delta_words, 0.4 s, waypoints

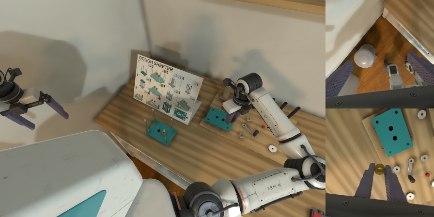R 251 708 373, 0 100 0, 91 -1 41, 24. L -523 542 322, 0 100 0, 95 0 30, 128. Base. Camera 890, -8 84 54, 100 10 0

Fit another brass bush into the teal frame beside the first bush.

R left 147 up 30 away 14 ccw 15 close 22 L right 0 B500500500
